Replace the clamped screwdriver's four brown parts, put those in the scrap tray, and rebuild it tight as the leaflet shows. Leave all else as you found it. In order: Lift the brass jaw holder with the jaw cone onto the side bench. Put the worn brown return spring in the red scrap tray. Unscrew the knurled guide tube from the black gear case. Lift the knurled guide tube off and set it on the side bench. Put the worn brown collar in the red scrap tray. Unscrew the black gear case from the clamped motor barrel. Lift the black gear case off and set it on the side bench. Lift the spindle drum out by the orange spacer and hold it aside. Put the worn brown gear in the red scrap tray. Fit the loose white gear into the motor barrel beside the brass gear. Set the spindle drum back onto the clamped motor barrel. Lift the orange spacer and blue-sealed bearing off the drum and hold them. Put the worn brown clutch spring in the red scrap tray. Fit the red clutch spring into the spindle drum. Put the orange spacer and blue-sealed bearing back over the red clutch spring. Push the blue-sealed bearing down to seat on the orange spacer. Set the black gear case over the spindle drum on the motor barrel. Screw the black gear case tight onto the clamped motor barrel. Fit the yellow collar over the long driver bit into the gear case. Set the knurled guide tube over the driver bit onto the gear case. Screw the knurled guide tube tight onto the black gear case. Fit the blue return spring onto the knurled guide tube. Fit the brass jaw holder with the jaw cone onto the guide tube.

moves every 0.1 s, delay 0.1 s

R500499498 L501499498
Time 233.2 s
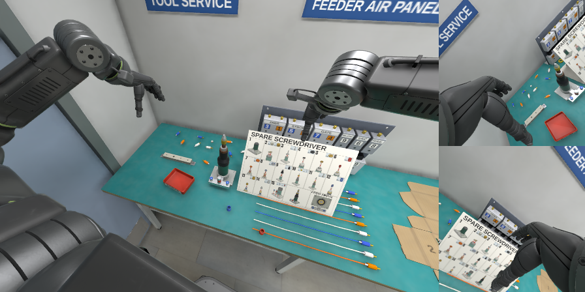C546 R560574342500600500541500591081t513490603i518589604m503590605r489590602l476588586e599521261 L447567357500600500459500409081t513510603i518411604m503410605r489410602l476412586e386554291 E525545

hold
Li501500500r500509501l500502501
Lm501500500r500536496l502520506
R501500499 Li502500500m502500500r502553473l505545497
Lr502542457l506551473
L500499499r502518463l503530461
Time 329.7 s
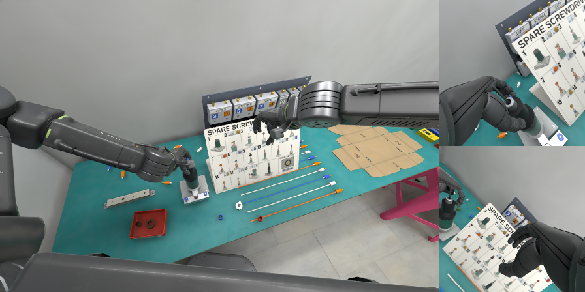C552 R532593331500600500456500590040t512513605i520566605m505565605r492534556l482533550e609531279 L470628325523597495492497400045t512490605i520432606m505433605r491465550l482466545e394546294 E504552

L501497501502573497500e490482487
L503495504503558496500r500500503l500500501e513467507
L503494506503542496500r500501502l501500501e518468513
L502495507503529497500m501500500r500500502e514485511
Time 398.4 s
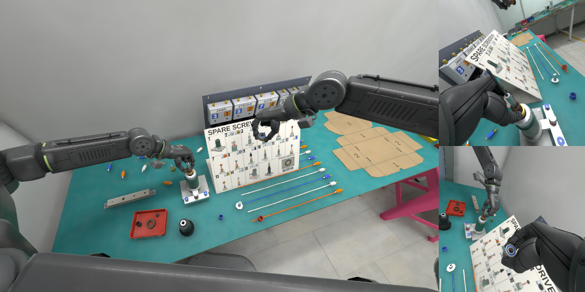C552 R531594332493599486417502556014t514525604i521551605m505553605r491536547l482535543e612545280 L470633326517596477420500440008t512476605i513448606m506463562r492466555l482467550e386568282 E504552

L500498499
L500490499m500500497l501500498
L500480499m500500497r500500498l501500498
Rt501525490 L500467498r500500498
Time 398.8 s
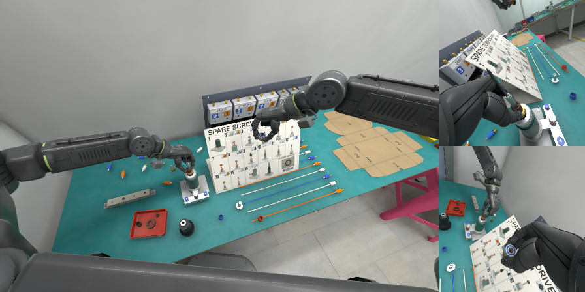C552 R531594332493599486417502556014t514525604i521551605m505553605r491536547l482535543e612545280 L470632326517596477420500440006t513475604i514449605m506463558r492466552l483467547e386567282 E504552

L500457498
L500451499m500500498r500500498l500500498
L500448499
L501447499e496480499
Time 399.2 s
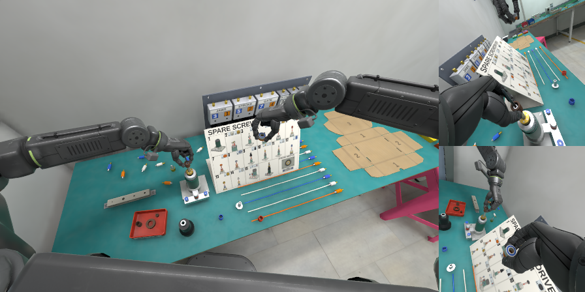C552 R531594332493599486417502556014t512525604i521551605m505553605r491536547l482535543e612545280 L470620326517596477420500440006t513475604i514449605m506463556r492466550l483467545e384563280 E504552

L500448498500501500500t502490497m500500498r500499498l500499499
L499454497500503500500
L497464493500507500500
L490483484499516500500
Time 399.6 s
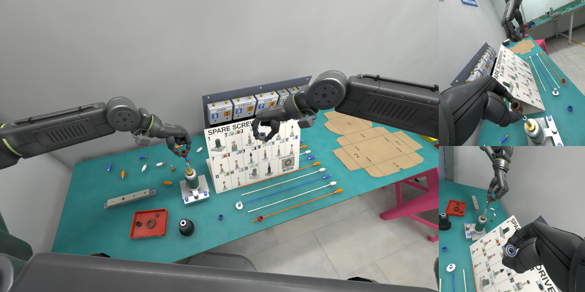C552 R531594332493599486417502556014t512525604i521551605m505553605r491536547l482535543e612545280 L470604326517596477419500441006t513475604i514449605m506463554r492465548l482466544e382557280 E504552

L482501475499525500500
L475519467499534500500m500499499r500499499l500499499
L472531463500539499500
L472539462500542499500
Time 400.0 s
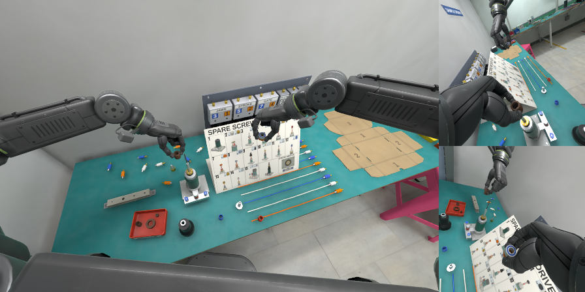C552 R531594332493599486417502556014t512525604i521551605m505553605r491536547l482535543e612545280 L464604319510596473407500464007t513475604i514449605m506462553r492465548l482465543e380559276 E504552

L472543462500544500500
L473546462500545500500e504514503
Rt504525490m500487494 L474548463500545500500e506512507
L475550465499545500500e508514510
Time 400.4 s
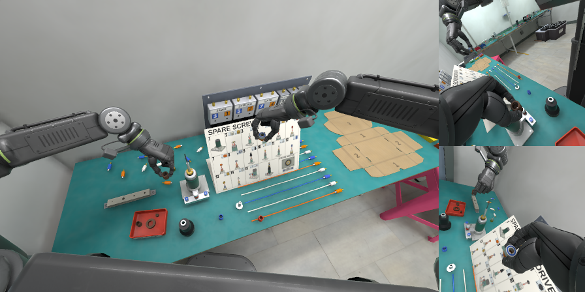C552 R531594332493599486417502556014t512525604i521551605m505553605r491536547l482535543e612545280 L455618307497596472401500510007t513475604i514449605m506462553r492465547l482465543e381563275 E504552

L477551466499544500500e511516513
L478553468500544501500e514515517
L480554469500544501500e517510522
L482556472500545500500e522506529
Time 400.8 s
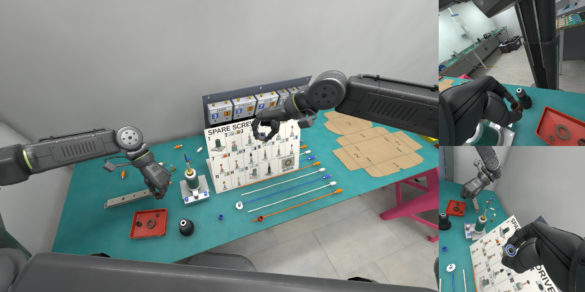C552 R531594332493599486417502556014t513525604i521551605m505553605r491536547l482535543e612545280 L449632298486596475413501550007t513475604i514449605m506462553r492465547l482465543e383566278 E504552

L484557475500545500500e528504535
L487559480501544500500e536506540
L489559484501542501500e539513537
L493556490501531501500e536520528
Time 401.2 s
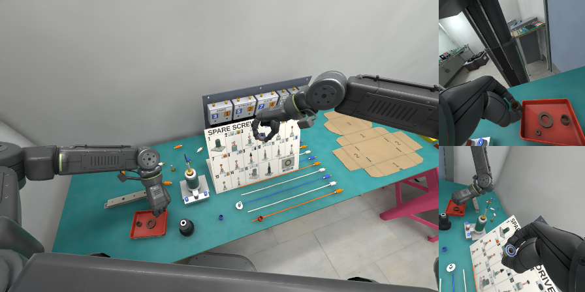C552 R531594332493599486417502556014t513525604i521551605m505553605r491536547l482535543e612545280 L443653290475596485451501587007t513475604i514449605m506462553r492465547l482465543e394570291 E504552

L496549494501519500500e529525517
L499538497
L499527498
L500515498500501500500
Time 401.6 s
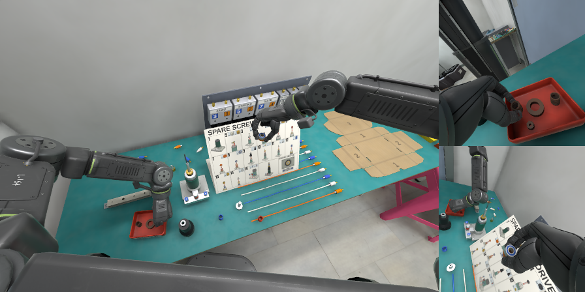C552 R531594332493599486417502556014t513525604i521551605m505553605r491536547l482535543e612545279 L441668288472596491472500596007t513475604i514449605m506462553r492465547l482465543e401576295 E504552

L500507499
hold
hold
L500499499501500500500
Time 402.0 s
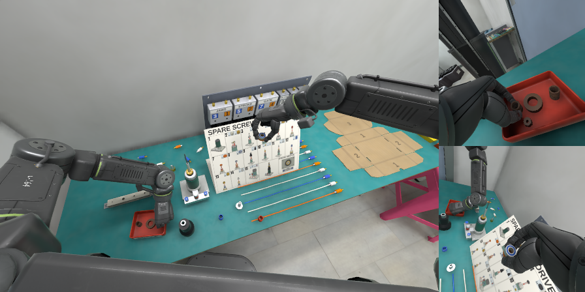C552 R531594332493599486417502556014t513525604i521551605m505553605r491536547l482535543e612545280 L441671288472596491472500596007t513475604i514449605m506462553r492465547l482465543e402577295 E504552

hold
hold
hold
Lt500493498i501508498
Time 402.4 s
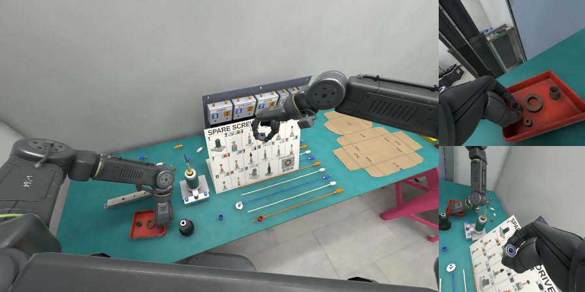C552 R531594332493599486417502556014t513525604i521551605m505553605r491536547l482535543e612545280 L441671288472596492472500596007t513475604i514449605m506462553r492465547l482465543e402577295 E504552

Ri497488495m499487493 L500499500t500497499i500503499
Lt500501500i500499500
Lt500501500i500499500
L500498499t500502500i500498500
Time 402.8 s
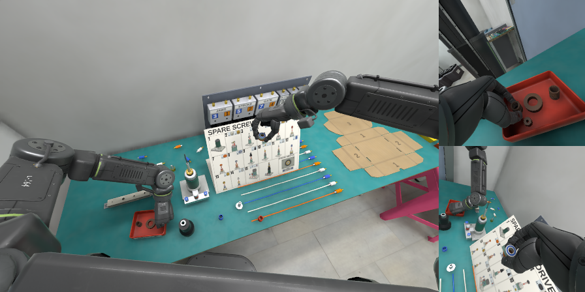C552 R531594332493599486417502556014t514525604i520551605m505552604r491536547l482535543e612545280 L441670288472596492472500596009t513477604i514448606m506462553r492465547l482465543e402577295 E504552

L500496499t500502500i500498500
L500486499t500505500i500493500m500500501r500500501l500501501
L501473498500499500500m500501504r500502503
L506456496500495500500m500500505r500501505l500501504
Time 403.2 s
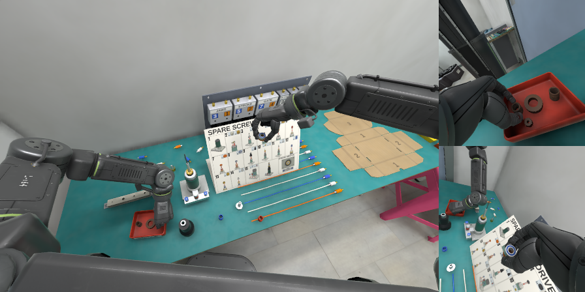C552 R531594332493599486417502556014t514525604i520551605m505552604r491536547l482535543e612545280 L441668288472596492472500596015t513480604i513443606m506462553r492465548l482466543e401576295 E504552

L512443493500491500500t500501500i499498499m500500505r500501503l500501503e482472494
L524438488499488500500m500500505r500500502e486471497
L535440484499486500500r500500502l501501503
L547447480499486500500m499501503
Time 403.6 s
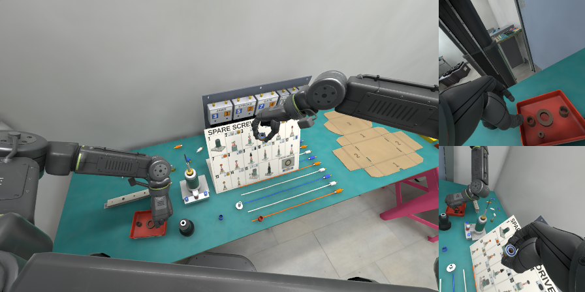C552 R531594332493599486417502556014t514525604i520551605m505552604r491536547l482535543e612545280 L446652286473596490464499593018t513482604i513440605m506463560r492466552l482467547e396569293 E504552

L555454477499485500500r500500502
L562462477499485500500r500500502l500500501e522494520
L566468478499485500500l500500501
L570475481499485500500
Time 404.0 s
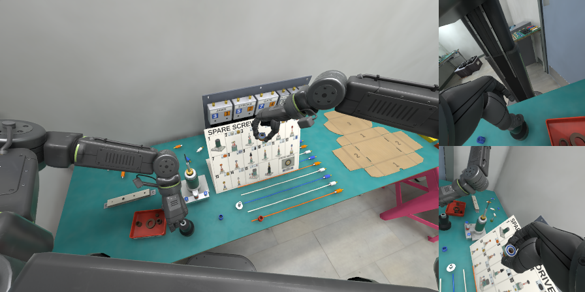C552 R531594332493599486417502556014t514525604i520551605m505552604r491536547l482535543e612545280 L465637279475596486448499585018t513482604i513440605m505463562r492466555l482467549e400564298 E504552

L573481485499485499500
Rt501525490m500489495 L575487489499485499500e552507528
L576492495499485499500e557507526
L576498501500485499500
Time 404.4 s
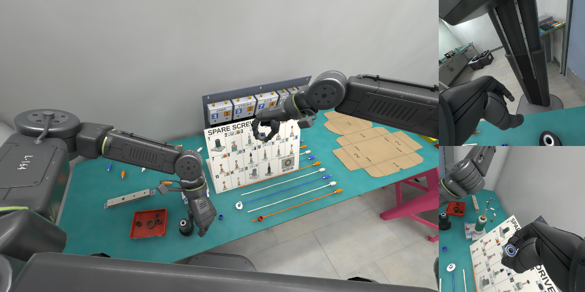C552 R531594332493599486417502556014t513525604i520551605m505553605r491536547l482535543e612545280 L487632276477595481435499576018t513482604i513440605m505463562r492466555l482467550e415566307 E504552

L576503506500485499500
L575509512500485499500
L573514517500485499500e556516508
L570520522500485498500
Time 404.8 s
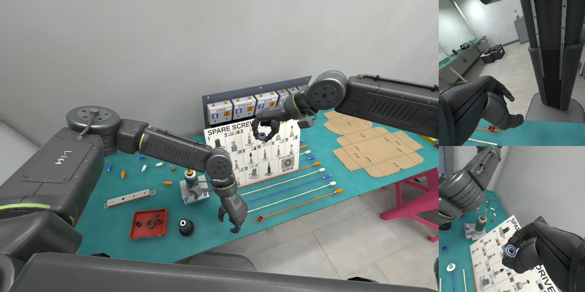C552 R531594332493599486417502556014t512525604i520551605m505553605r491536547l482535543e612545280 L510634279480595478425499566018t513482604i513440605m505463562r492466555l482467550e433570312 E504552

L567526524500485498500
L561534526501485499500
L555542526501485499500
L545551522501485499500e540533485
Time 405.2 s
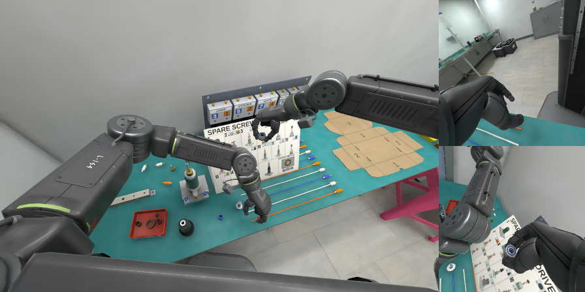C552 R531594332493599486417502556014t512525604i520551605m505553605r491536547l482535543e612545279 L530643288484595475415500553018t513482604i513440605m505463562r492466555l482467550e449578311 E504552

L534556517501486499500e533535482
L521553510501489499500e524532482
L511545505501492499500e515527484
L504530502
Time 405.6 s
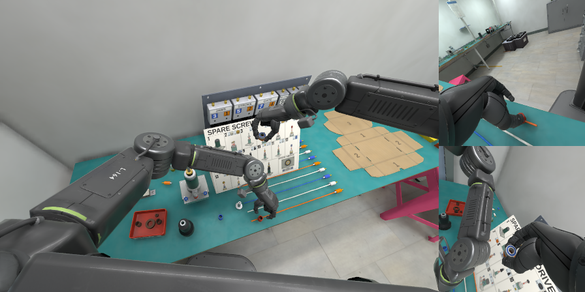C552 R531594332493599486417502556014t512525604i520551605m505553605r491536547l482535543e612545280 L539659292487595472409500542018t513482604i513440605m505463562r492466555l482467550e458588306 E504552

hold
hold
L499502499
hold
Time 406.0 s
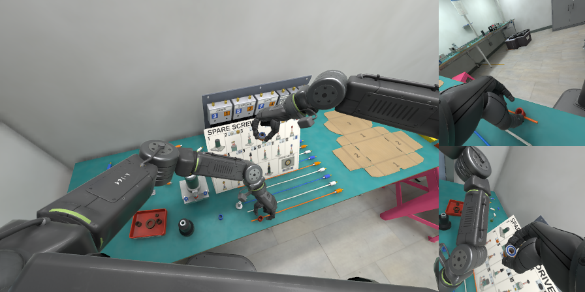C552 R531594332493599486417502556014t512525604i520551605m505553605r491536547l482535543e612545280 L540663292488596473409500540018t513482604i513440605m505463562r492466555l482467550e459590305 E504552

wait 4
L498499500
hold
Rt504525490i498489496m500488494
L499499499
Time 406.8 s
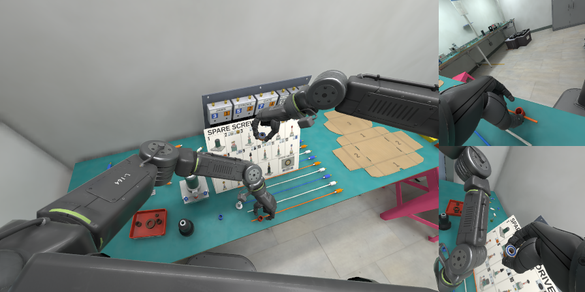C552 R531594332493599486417502556014t512525604i520551605m505553605r491536547l482535543e612545280 L539664293488596473409500540018t513482604i513440605m505463562r492466555l482467550e458590305 E504552

hold
hold
L500508499
L501517499
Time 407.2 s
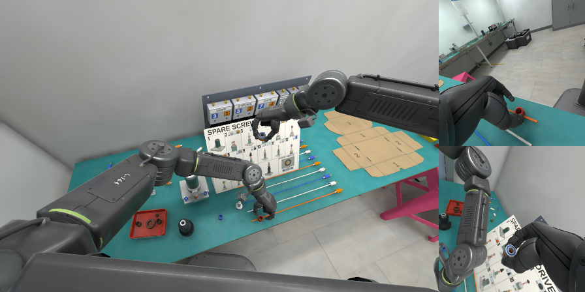C552 R531594332493599486417502556015t513525604i520551605m506553604r491536547l482535543e612545280 L539664293488596473409500540018t513482604i513440605m505463562r492466555l482467550e459590304 E504552

L500521499
L500519499
L499512499
L499506499
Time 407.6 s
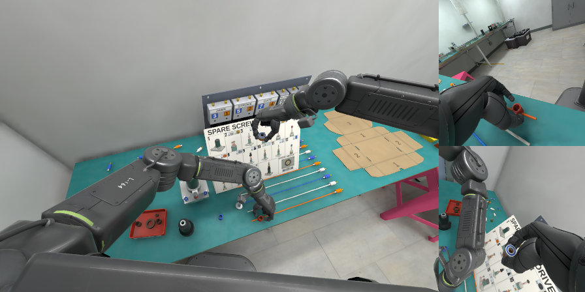C552 R531594332493599486417502556015t513525604i520551605m506553604r491536547l482535543e612545280 L540669293488595473409500540018t513482604i513440605m505463562r492466555l482467550e460594302 E504552

hold
hold
hold
L499500499t500498500i500501500e500504496
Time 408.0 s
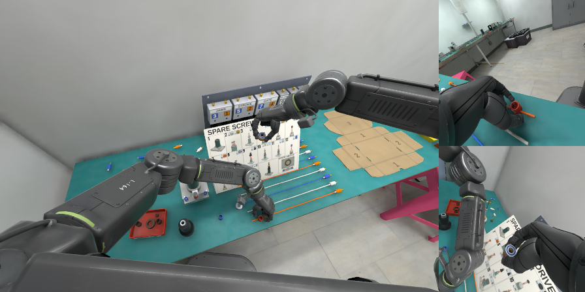C552 R531594332493599486417502556015t513525604i520551605m506553604r491536547l482535543e612545280 L540671293488596473409500540018t513482604i513440605m505463562r492466555l482467550e461595301 E504552

Lt500496500i500503500e499506495
Lt500496500
L499500499t500496500i500503500
Lt500496500i500503500
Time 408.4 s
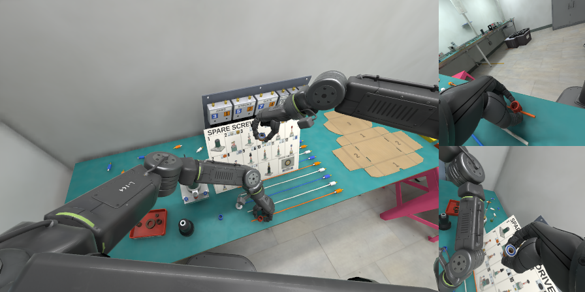C552 R531594332493599486417502556015t513525604i520551605m506553604r491536547l482535543e612545280 L540671293488596473409500540013t513478604i513442605m505464562r492466555l482467550e460596300 E504552

Li500503500
Lt500497500i500503500
Lt500497500i500503500
Lt500496500i500503500
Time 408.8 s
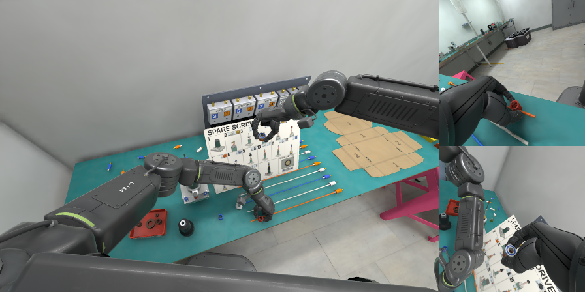C552 R531594332493599486417502556015t513525604i520551605m506553604r491536547l482535543e612545280 L540671293488596473409500540008t513474604i513445605m505464562r492466555l482467550e460596300 E504552

L499498499t499500500i499500500
L499490499t500496499i500504499m500500499
L498478500500499500500t500491497i501509497m501500497r500500497l500500498e491493507
L495461501500496500500t501491497i502510497e480483515
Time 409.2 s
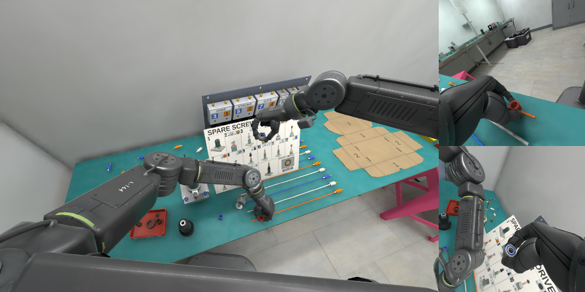C552 R531594332493599486417502556015t513525604i520551605m506553604r491536547l482535543e612545280 L540669292488596473408500540006t513473604i513446605m505464561r492466554l482467549e459595301 E504552

L490447504500493500500t501490497m500500497l501500498e470473521
L480438509500489500500i501509498m500500497r500500498l501499498e459465524
L471435513500487500500r500500498e452460523
L462436517500486500500m500500497r499500498l500500498e445459518
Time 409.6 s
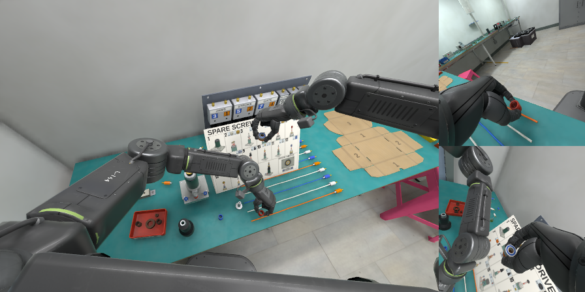C552 R531594332493599486417502556015t513525604i520551605m506553604r491536547l482535543e612545280 L535652295491596473405500531005t513472604i513446605m506463557r492466551l483467547e448586308 E504552

L456439519500486500500e442460512
L452442522499486500500m500500498r500500498l500500498e440462505
L449446523499486500500e439463499
L447448525499486500500m500499498r500499498
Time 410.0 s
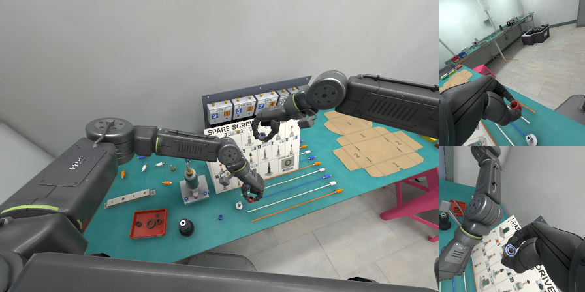C552 R531594332493599486417502556015t513525604i520551605m506553604r491536547l482535543e612545279 L524636301495596472402500518005t513472604i513446605m506463555r492466549l482467545e434576311 E504552

L445451525499485500500
L443453526499485500500
L442455527499485500500r500499499l500499499
L440457528500486500500
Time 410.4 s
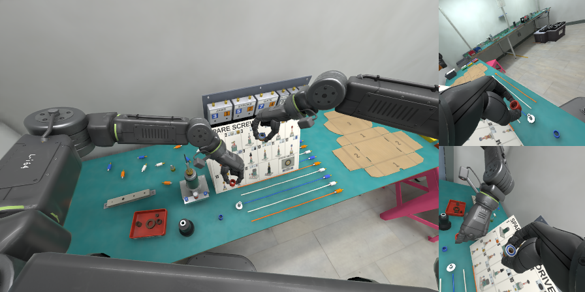C552 R531594332493599486417502556015t513525604i520551605m506553604r491536547l482535543e612545279 L507621309500596471400501502005t513472604i513446605m506462553r492465548l482467544e415566307 E504552

L439459528500486500500e451478470
L438461529500486501500e454478468
L438464529499486501500e460481468
L440470528499487500500e466486469
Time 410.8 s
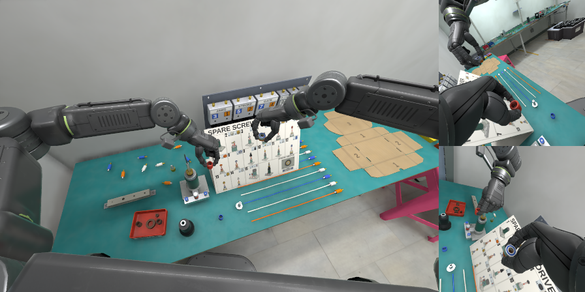C552 R531594332493599486417502556015t513525604i520551605m506553604r491536547l482535543e612545280 L486607319505596472401500485005t513472604i513446605m506462553r492465547l482466543e395557295 E504552

L445478526499488500500
Rt502525490m499488495 L458491520500491500500
L471503513500493501500
L485507507
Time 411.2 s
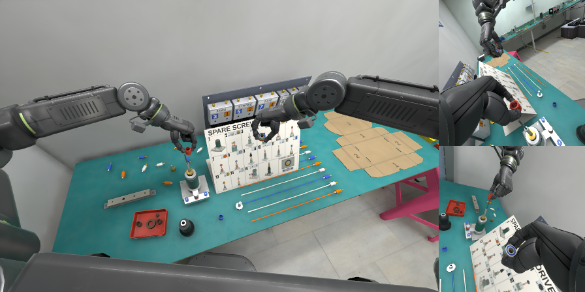C552 R531595332493599486417502556015t513525604i520551605m505553605r491536547l482535543e612545280 L472603326508596472404501474005t513472604i513446605m506462553r492465547l482466543e388556287 E504552

hold
hold
hold
hold
hold
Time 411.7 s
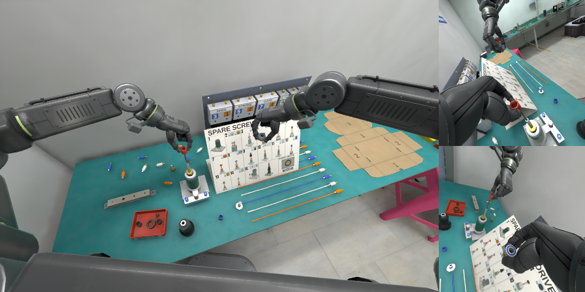C552 R531595332493599486417502556015t513525604i520551605m505553605r491536547l482535543e612545280 L470604327508596472404500472005t513472604i513446605m506462553r492465547l482466543e387556287 E504552

hold
hold
L501500498
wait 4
L499509497
L499520496
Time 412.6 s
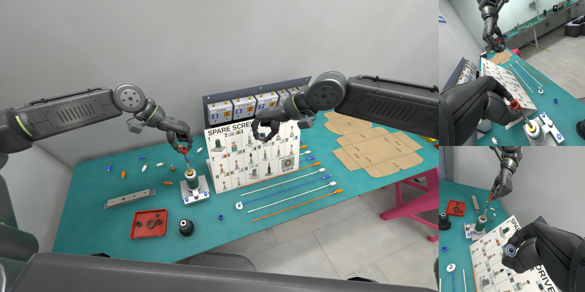C552 R531595332493599486417502556015t513525604i520551605m505553605r491536547l482535543e612545280 L470604327508596472404500472005t513472604i513446605m506462553r492465547l482466543e387556287 E504552

L499530496
L499536497
L500539498t502491497r499499499l500499499
L500540498
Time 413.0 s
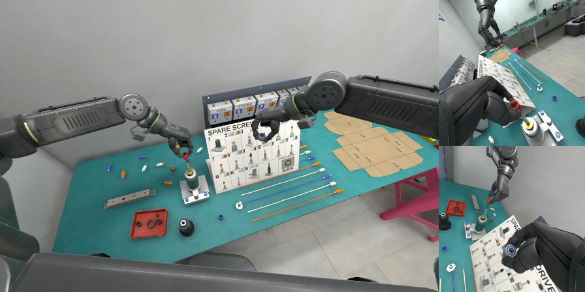C552 R531595332493599486417502556015t513525604i520551605m505553605r491536547l482535543e612545280 L470613326508596472404500472005t513472604i513446605m506462553r492465547l482466543e388560287 E504552

L500540499e505513504
L500539499
L500534499
L500528499
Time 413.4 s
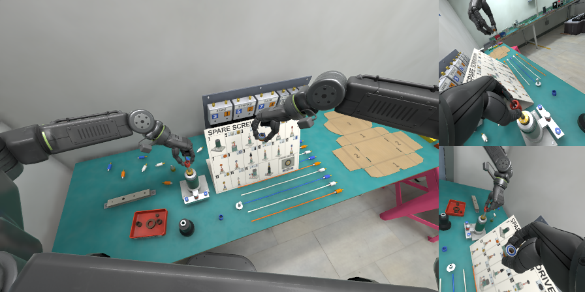C552 R531594332493599486417502556015t513525604i520551605m505553605r491536547l482535543e612545280 L470626326508595471404500472005t513472604i513446605m506462553r491464547l482465542e389564288 E504552

L500521498
L500516499
L500511498
hold
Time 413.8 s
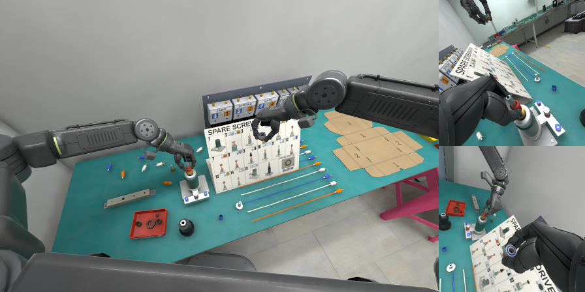C552 R531594332493599486417502556015t513525604i520551605m505553605r491536547l482535543e612545279 L470632326508595472404500472005t513472604i513446605m506462553r491464547l482465542e390566288 E504552

L500502499
hold
hold
hold
hold
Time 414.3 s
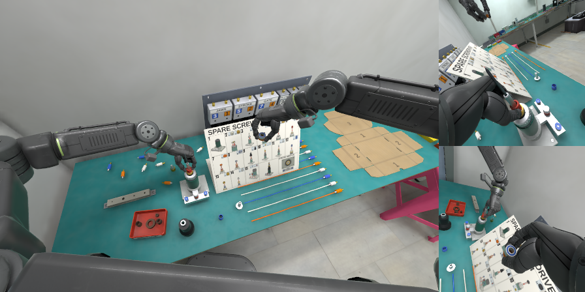C552 R531594332493599486417502556015t513525604i520551605m505553605r491536547l482535543e612545280 L470633326508596472404500472005t514472604i513446605m506462553r491464547l482465542e390567288 E504552

Lt500492498i502510497
hold
hold
Lt500496499i500504499
L500499499t500499500i499499500
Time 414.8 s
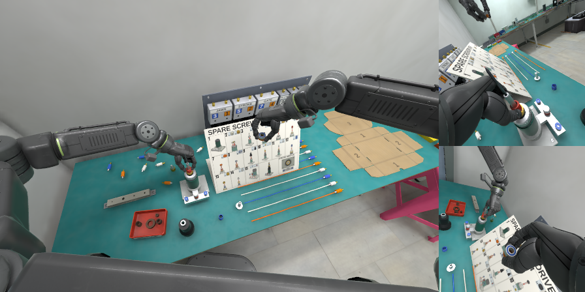C552 R531594332493599486417502556015t513525604i520551605m505553605r491536547l482535543e612545280 L470633326508596472404500472006t513473604i513447605m506462553r491464547l482465542e390567288 E504552

Lt501500500i500498500
Lt501501500i500498500
R495499498 L500498499t500502500i500498500
R486499497500499500500e492495509 Lt500503500i500497500
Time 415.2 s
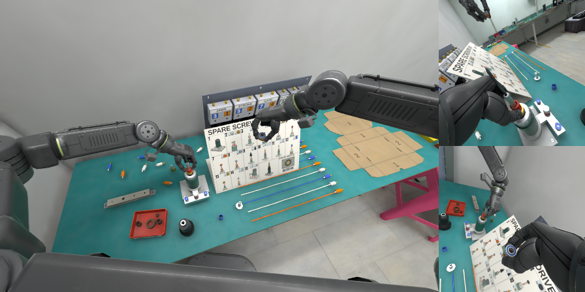C552 R531594332493599486417502556015t513525604i520551605m505553605r491536547l482535543e612545280 L470633326508596472404500472008t514474604i513444605m506462553r491464547l482465542e390567288 E504552

R476498496500498501500 L500490499t500506500i500496500m500501504r500500501l500501501
R468498495499497501500 L500480499m500500505r500502505l500502504
R463499495499497501500 L500465499t500504500m500500505r500501504l500501503
R460499495499497501500 L500452499t499502500m500500505r500501505l501501505
